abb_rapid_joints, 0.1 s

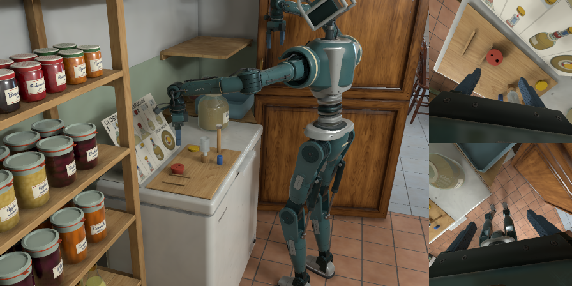R joints 124 34 -91 98 -59 103 -112, 398 -120 444, 0 0 -100, 0 -100 0, 110. L joints 78 91 -90 69 95 -79 25, 325 672 160, 0 -1 -100, 75 -66 1, 82. Torso joints 502. Base. Camera -842 1729 817, 62 -68 -40, -74 -67 0
T_ROB_R: MoveAbsJ [123.8,33.5,-91.3,98.4,-59.1,102.5,-112.0], vmax, fine, tool0;
T_ROB_R: g_MoveTo 110.0;
T_ROB_L: MoveAbsJ [78.2,91.4,-90.2,68.6,95.1,-79.1,25.4], vmax, fine, tool0;
T_ROB_L: g_MoveTo 81.9;
Set_torso [501.8];
Set_base [0.0,0.0,0.0];

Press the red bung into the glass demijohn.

T_ROB_L: MoveAbsJ [73.2,89.0,-93.9,62.7,100.0,-71.8,20.3], vmax, fine, tool0;
